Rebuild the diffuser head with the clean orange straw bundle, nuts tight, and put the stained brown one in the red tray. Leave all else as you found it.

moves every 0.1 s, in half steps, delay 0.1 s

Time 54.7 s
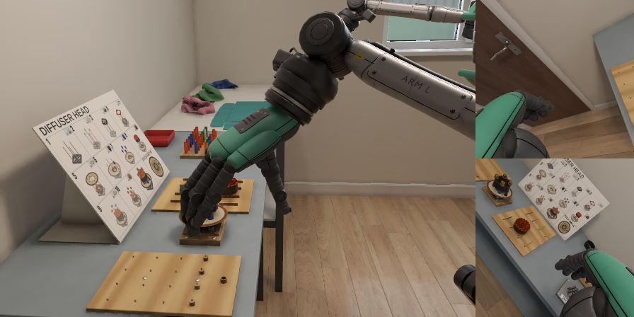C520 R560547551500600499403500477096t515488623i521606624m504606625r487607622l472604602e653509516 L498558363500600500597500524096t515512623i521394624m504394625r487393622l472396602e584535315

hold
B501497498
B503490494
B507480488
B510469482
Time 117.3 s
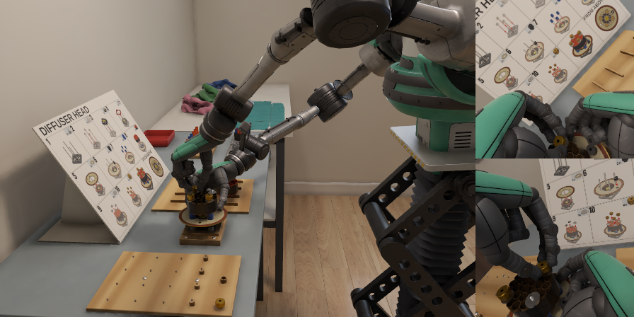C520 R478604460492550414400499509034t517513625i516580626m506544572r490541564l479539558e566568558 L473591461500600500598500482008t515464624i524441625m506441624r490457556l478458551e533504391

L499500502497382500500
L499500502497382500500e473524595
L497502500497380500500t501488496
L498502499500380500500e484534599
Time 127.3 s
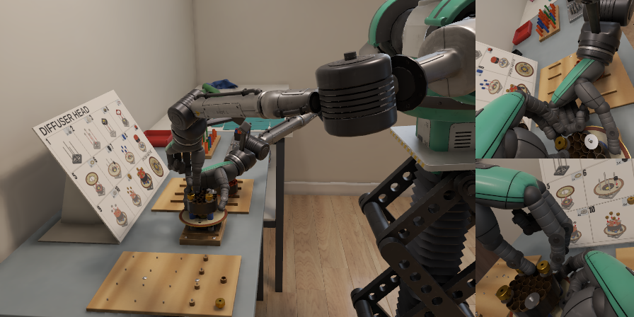C520 R478604460492550414400499509042t518508625i516586626m506544572r490541564l479539558e566568558 L473591461500600499517499401021t516471624i524435625m507435625r490460566l479461559e536528384

L500498503500610500500t499496500i500503500m500503500
L502498501500590500500t499495500i500504500m500504500
L499498502499570502500i500505500m500504500
L497500500497560500500t500498500i500505500m500504500
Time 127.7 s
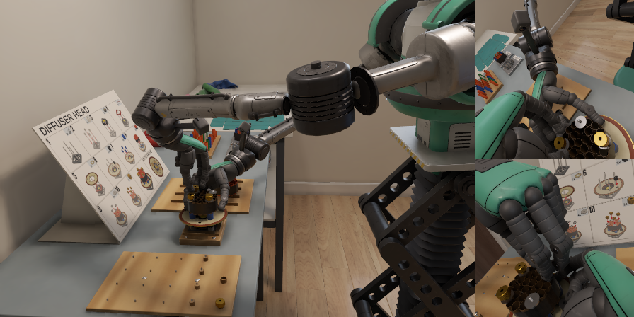C520 R478604460492550414400499509042t518508625i516586626m506544572r490541564l479539558e566568558 L473591461500600501446501416016t515468624i524437625m507438625r490460566l479461559e529532406

L497498500497554500500t500498499i500501500m499500500
L497496500496534502500t501493498i499501499m500502499r500500498l500500499
L498498499t501488496i499503498m500503498r500500497l501500497
Lt501486496i499504498m500504498
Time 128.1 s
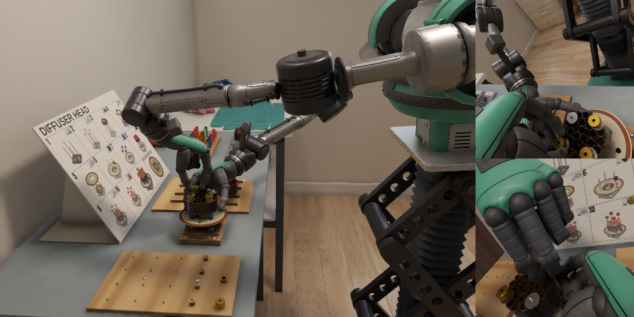C520 R478604460492550414400499509042t518508625i516586626m506544572r490541564l479539558e566568558 L473591461501600501420501440012t515467624i523440625m506440625r490460566l478461559e528529426

L498498499499500502500t501487496i500505499m500504499r500500497
Lm499504498r500500497l501500498
Ll501500498
L499498502500494500500r500500497l500500498
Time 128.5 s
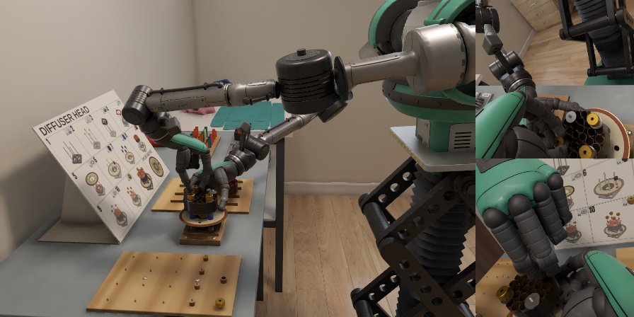C520 R478604460492550414400499509042t518508625i516586626m506544572r490541564l479539558e566568558 L473591461500600500420500440008t516465624i524441625m506441624r490460562l479461556e528529426

L498500499500476500500m500504499l500500498
L500500500500456500500t501487496i499505498m500505499r500499497l500500498e500506403
L501500498500446500500
L500500500500440500500t501490497m500503499r500499498l500499498
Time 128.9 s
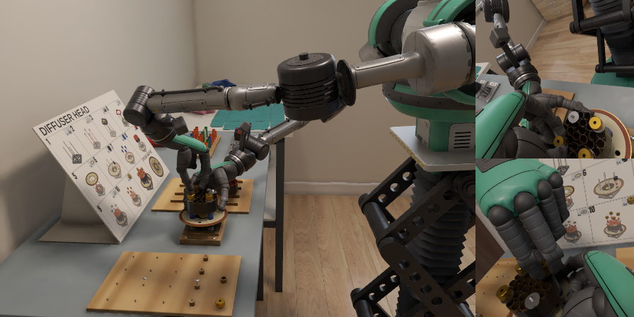C520 R478604460492550414400499509042t518508625i516586626m506544572r490541564l479539558e566568558 L473591461500600499430499428008t515464624i524441625m506442624r490460559l479461554e528530416

L500500500502422501500t502488496m500504498r500499498
L500500500502400501500t503487496e536500376
L500500500502392501500t503489497l500499499
L502498501503396500500t502491497m500502499r499499499
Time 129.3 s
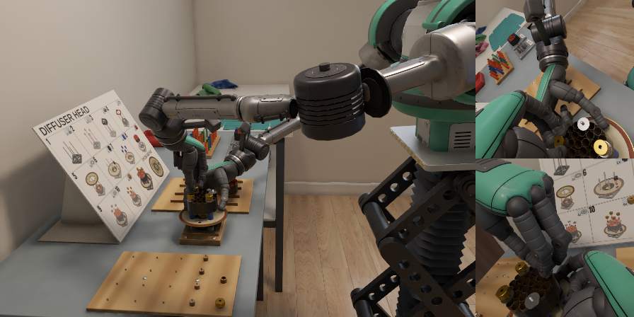C520 R478604460492550414400499509042t518508625i516586626m506544572r490541564l479539558e566568558 L473591460500600499488499401007t515464624i524441625m506442624r490458557l479460552e535530388

L500498503503404500500t502490497i498506498m500503499l500499499
L500498503503414500500t502488496i498507498m500504498e518466457
L500498503502420501500
L499500504502420501500r500499500e506484487
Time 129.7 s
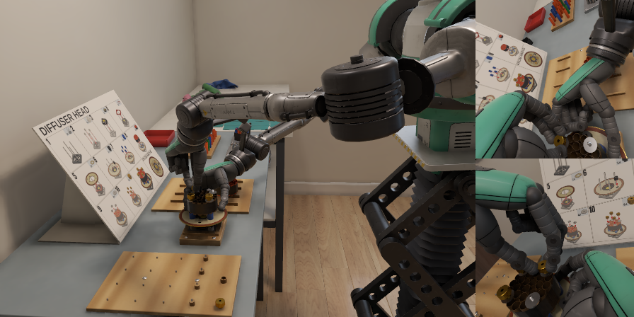C520 R478604460492550414400499509042t518508625i516586626m506544572r490541564l479539558e566568558 L473591460500600499552499414007t515464624i524441625m506442624r490458556l478458551e539525378

L499500504500420500500t503488496
L497498503500418500500
L497500503500408500500
L497500503500394500500
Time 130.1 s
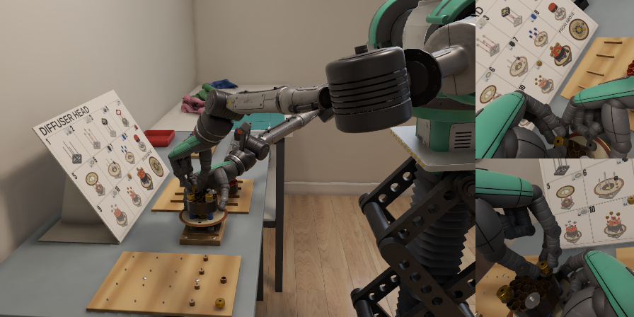C520 R478604460492550414400499509042t518508625i516586626m506544572r490541564l479539558e566568558 L473591461500600500586500449007t514464624i524442625m506442624r490457556l478458551e539525378

L497500503500384500500e466516568
L496500502498380499500
L496500502497380500500
L496500502497380500500e471522609
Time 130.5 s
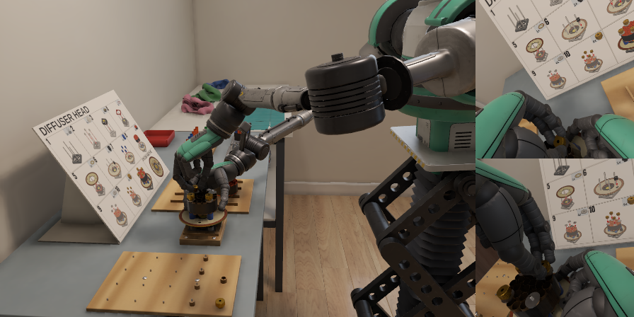C520 R478604460492550414400500509042t518508625i516587626m506544572r490541564l479539558e566568558 L473591461500600501597500525007t515464624i524442625m506443624r490457556l478458551e533528390

L499500502498380499500
L499500502498378499500e487516615
L500502500497378497500e491500616
L501500498498380496500e498490614
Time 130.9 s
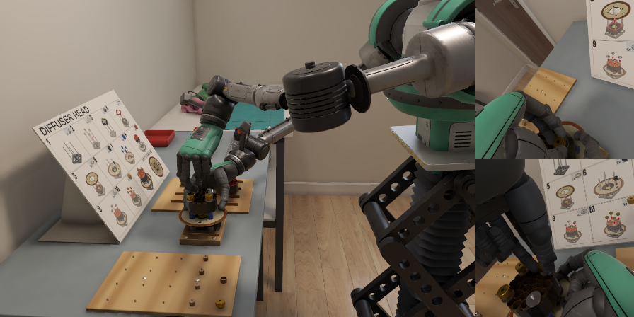C520 R478604460492550414400500509043t518508625i516587626m506544572r490541564l479539558e566568558 L473591461499600501536500593007t514464624i523442625m506442624r490457556l478458551e528532417

L501498498500396497500e503486599
L501500498500418497500t504487496m500504499e508482580
L501500498498434499500
L501498498498440499500
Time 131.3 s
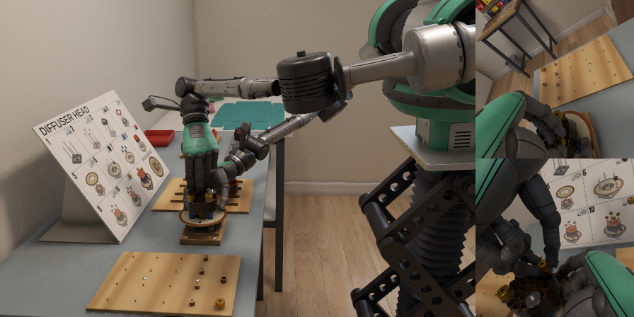C520 R478604460492550414400499509043t518507625i516587626m506544572r490541564l479539558e566568558 L473591461499600500475500597007t514464624i523442625m506442624r490457556l478458551e529530431

L504500498501456498500t502493498i499503499m500502499
L504500498501482498500t499500500i500501500m500500499
L501500498501518498500t500501500i500499500m500499500e488492474
L500500500500552497500t500501500i500498500m500498500
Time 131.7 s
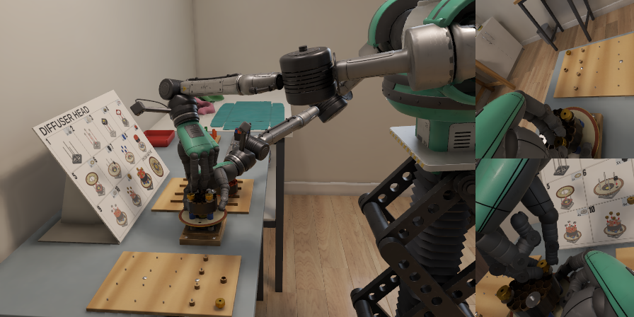C520 R478604460492549413400499509043t518507625i516587626m506544572r490541564l479539558e566568558 L473591461499600500448500585008t514465624i523442625m506442624r490457556l478458551e531529442

L501500498500572497500t500502500i500498500m500497500
L501500498501590498500t500502500i500497500m500497500
L500500500501606498500t500503499i500497500e487476400
L502502501500616500500
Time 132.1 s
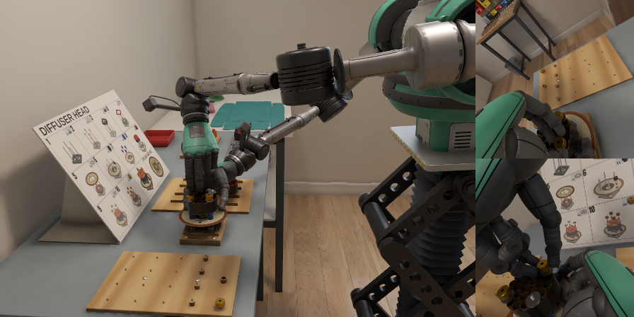C520 R478604460492550414400499509043t518507625i516587626m506544572r490541564l479539558e566568558 L472591461500600500502500600015t514468624i524438625m506439624r490457556l478458551e527526421

L502500501500618500500i500499500e500464401
L502500501501618498500t500501500i500499500m500498500r500502503l500501504
L502500501500618497500i500499500r500501503l500501503
L502500501500618500500t500501501m501498501r500502507l501502506e524474403
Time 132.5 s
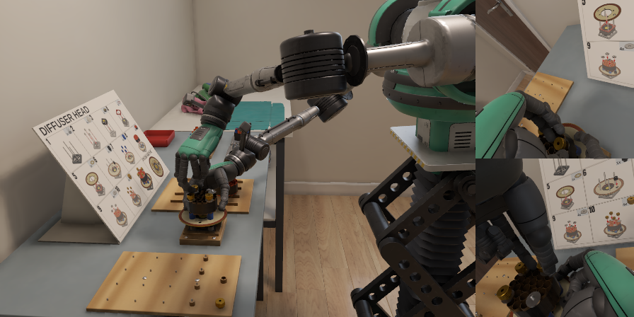C520 R478604460492550414400499509043t518507625i516587626m506544572r490541564l479539558e566568558 L472591461500600500569500573018t514470623i524437625m506438624r490457557l478459551e528521406

L502498501501618498500m501498501r500500504l501501503
L503498500501618498500r500500504e534482416
L501500498501616498500t501500500i500499500r500500502l500500502
L497498500503602500500r500500502e524484453
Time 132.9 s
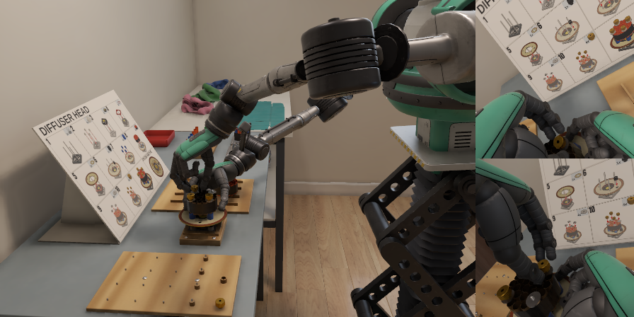C520 R478604460492550414400499509043t518507625i516587626m506544572r490541564l479539558e566567558 L473591461500600499599499486021t514471624i524436625m507435625r490459563l478461556e535515384

L497500500503582500500r500500502e513482475
L497500500503572500500r500500502l501500502
L494498500503568500500r500501501
L494498500502566501500r500501501
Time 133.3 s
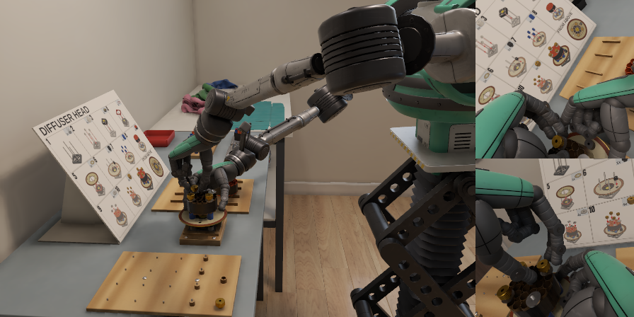C520 R478604460492550414400499509043t518507625i516587626m506544572r490541564l479539558e566568558 L473591461500600499574499432021t515471624i524435625m507435625r490459565l479461559e537514380

L499498502502566501500e500546503
L499500502500570500500e501570508
L500500500500582500500e492582528
L501506498498598499500
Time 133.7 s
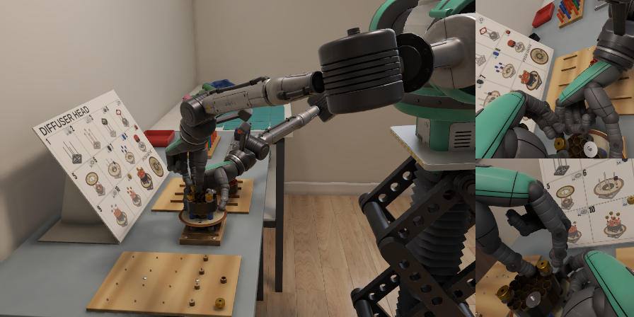C520 R478604460492550414400499509043t518507625i516587626m506544572r490541564l479539558e566568558 L473590461500600500533500406021t515471624i524435625m507435625r490460566l479461560e537526383

L499500502500610500500
L497498503500616500500t500499500m500501500
L500498503500602500500t500495500i500504500m500505500
L502498501500580500500
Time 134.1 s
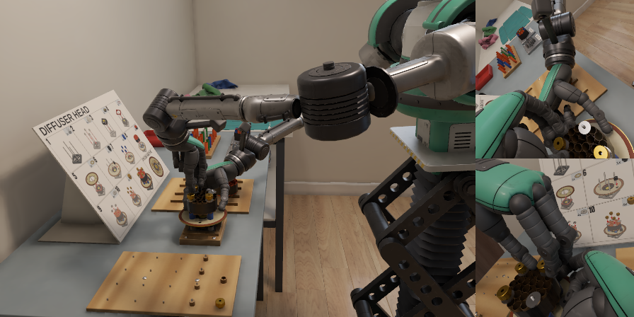C520 R478604460492550414400499509043t518507625i516587626m506544572r490541564l479539558e566568558 L473591461500600500458500409020t515471624i524435625m507435625r490460566l479461560e530531403

L498498499497566500500i500504500m500505500
L497498500496560502500t500501500i500504500m500503500
L499498502496542502500t500496499i500501500m500501499
L499498502496520502500t500491497i499502499m499503498r500500498l500500498
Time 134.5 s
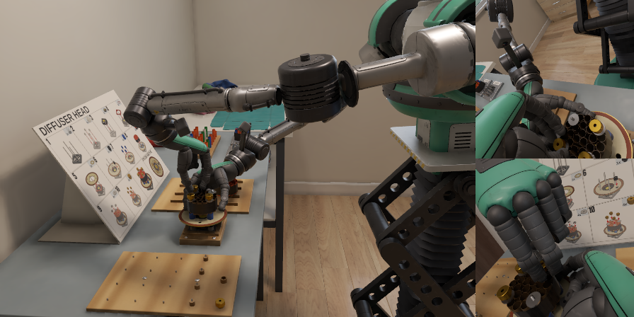C520 R478604460492550414400499509043t518507625i516587626m506544572r490541564l479539558e566568558 L473591461501600501425501434013t516469625i524440625m507441625r490460566l479461560e528530420

Lt500485495i499503498m499504497r500500497l500500497
Lt500485495i499504498m499504498l501500497
Lm500505498r500500497l501499497
L499496502499498502500r500500497
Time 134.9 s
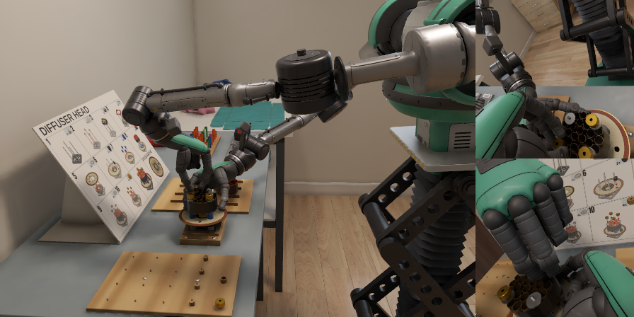C520 R478604460492550414400499509044t518507625i516587626m506544572r490541564l479539558e566568558 L473591461501600501420501440009t516466624i523443624m506442624r490460563l479461557e528529426

L497498503499480502500l500500498
L497498500499458502500r500500497l500500498e499502411
L498496499499444502500l500500498
L498496499499436502500t500493498i500500501m500503499r500499497l500499498
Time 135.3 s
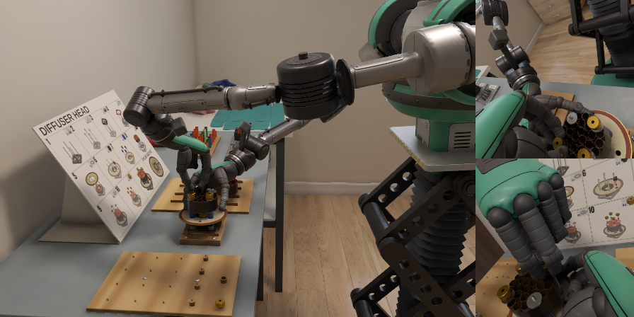C520 R478604461492550414400499509044t518507625i516587626m506544572r490541564l479539558e566567558 L473591461500600500432500426008t516465623i523443624m506442624r490460560l479460554e528530411

L499498502500418500500l500499498
L499498502500398500500i500501500r500499498e535502378
L499498502502392501500t500492498i500502499m500504498r500499498l500499498
L499498502502396501500
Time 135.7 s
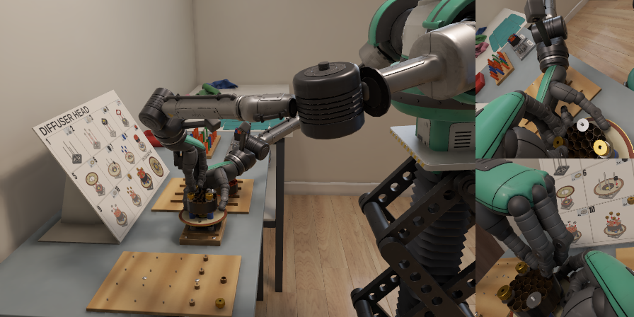C520 R478604460492550414400499509043t518507625i516587626m506544572r490541564l479539558e566568558 L473591461500600499488499401009t516466624i523442625m506442624r490459557l478459552e535531389

L499496502502404501500t500491498i499504499m500505498r499499499e527468437
L499496502502414501500t501489497r499498499
L499498502502420501500t501488497i499505499m499506498
L500498503503420500500t501488496i499505498
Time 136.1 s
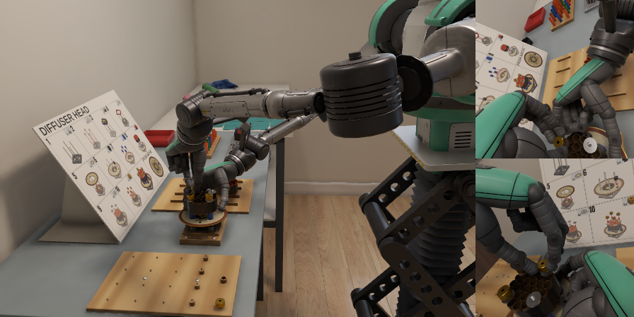C520 R478604460492550414400499509043t518507625i516588626m506544572r490541564l479539558e566568558 L473591461500600499545499411009t516465624i523442625m507442624r490458556l478458551e538526380

L499498502503420500500t501487496i499506498m499507497
L497498503500418500500
L499500502498408499500
L497500500498394499500
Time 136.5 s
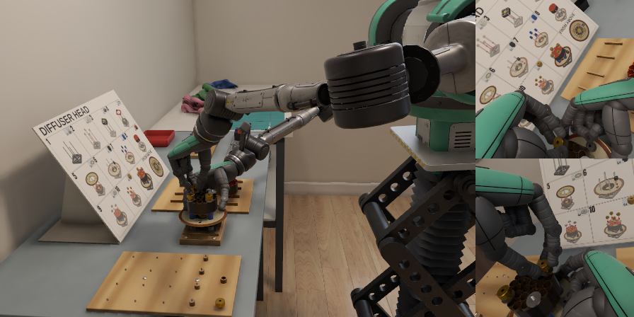C520 R478604460492550414400499509043t518507625i516588626m506544572r490541564l479539558e566568558 L473591461500600500586500449007t516465624i523443624m506442625r490457556l478458551e539523379

L497498500499384502500
L497500500499380502500
L497498500497380500500e464518598
L498498499498380499500
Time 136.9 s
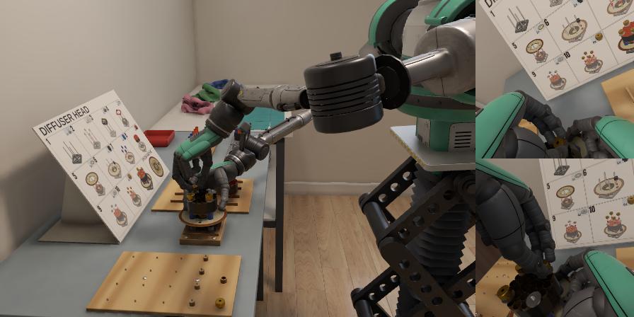C520 R478604460492550414400499509043t518507625i516588626m506544572r490541564l479539558e566568558 L472591461500600501594500535007t516465624i523443624m506442624r490457556l478458550e531529395

L500498500497380500500
L500500500498380499500e488520613
L503500500497380497500e493498614
L503498500498380499500e498488614
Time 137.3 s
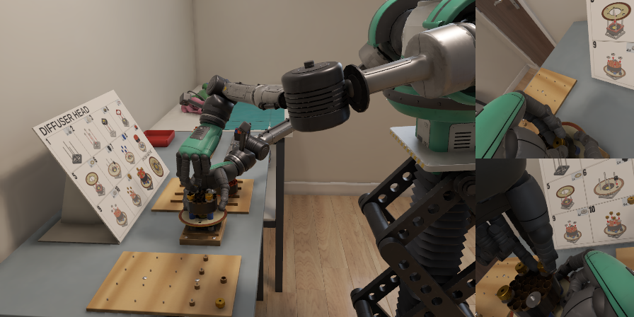C520 R478604460492550414400500509043t518507625i516588626m506544572r490541564l479539558e566568558 L472591461499600501546500589007t516465624i523443624m506442624r490457556l478458550e529532411

L503498500498396499500e504488600
L502498501501422498500e508486575
L503498500501440498500
L502498501500446500500e514490567
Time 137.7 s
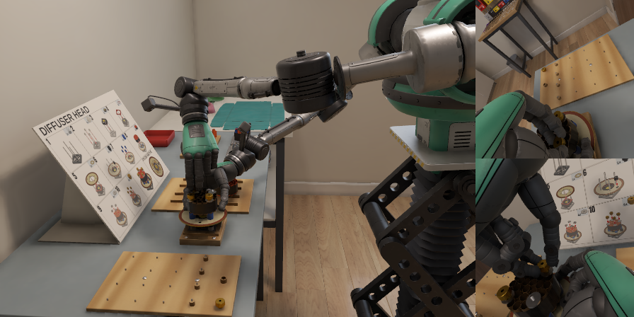C520 R478604460492550414400499509044t518507625i516587626m506544572r490541564l479539558e566568558 L472591461500600500470500595007t516465624i523443625m506442624r490457556l478458550e529530434

L502500501500454500500t501493498i499503499m500504499
L502498501500478500500t500498500i500501500m500501500
L500500500500508500500t500501500i500499500m500499500
L498500499500542500500t499501500i500499500m500498500
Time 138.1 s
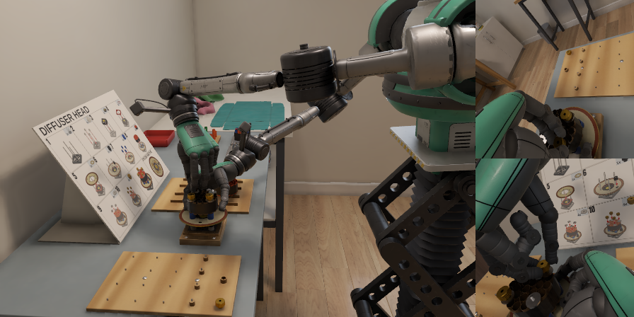C520 R478604460492550414400499509044t518506625i516587626m506544572r490541564l479539558e566568558 L473591461500600500447500585008t517465624i523442625m506442625r490457556l478458550e531529443

L500500500500566500500t499502499i500498499m500498499e476492423
L500500500498584499500t499503500i500498500m500498500
L498500499500600497500t500504500i500496500m500496500
L498500499501612498500i500498500m500497500e490472400
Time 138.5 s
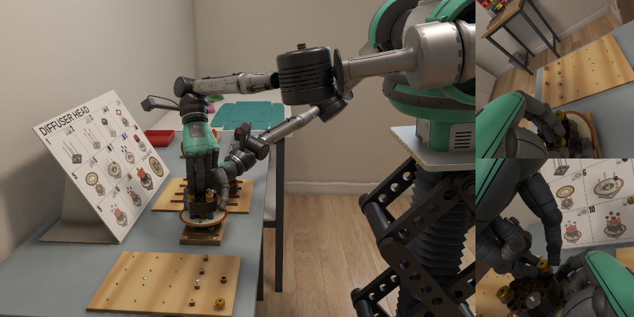C520 R478604460492550414400499509044t518507625i516587626m506544572r490541564l479539558e566568558 L473591461500600499495501600014t516468624i524439625m506439625r490457556l478458550e527526424

L501500498501616498500t500502500i500498500r500501502l500501501
L503500500500618500500i500499500m500499500r501504504l501502505e505466397
L502500501500618500500t499501500i500498501r500501505l500501504
L502500501501618498500m501499501r500501503l501502504e521472400
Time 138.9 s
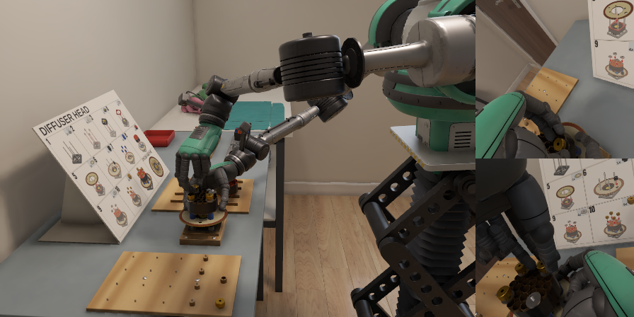C520 R478604460492550414400499509044t518507625i516587626m506544572r490541564l479539558e566568558 L472590461500600500563500578019t516471624i523437625m506437625r490458557l478459552e527521408

L500500500501616498500r500500506l501501504
L500500500501616498500l501501504e534482411
L500500500501618498500l500500504
L500498500502610501500r500500502l500500502e528484445
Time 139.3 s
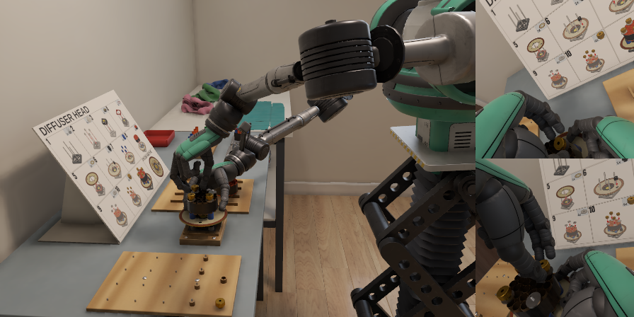C520 R478604460492550414400499509044t518507625i516587626m506544572r490541564l479539558e566568558 L473591461500600499600500505021t515471624i524435626m506436626r490460564l479461558e533517389

L497498500502590501500e517478470
L497498500503574500500
L497500500501568498500
L496500499503568500500
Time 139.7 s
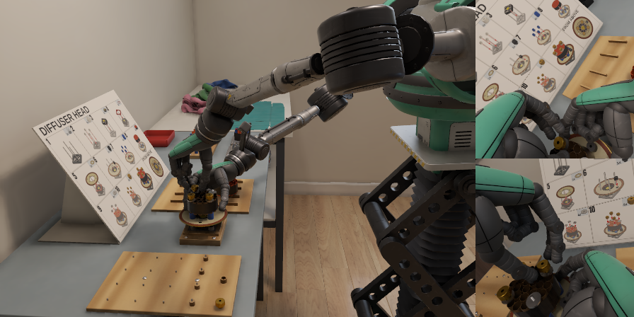C520 R478604460492550414400499509044t518507625i516587626m506544572r490541564l479539558e566567558 L473590461500600499581499441021t515471624i524435626m507436626r490460566l479461560e537513381

L496498502502568501500
L499500502500568500500e499562504
L500500503500576500500e495584519
L500502500498592499500e487580544
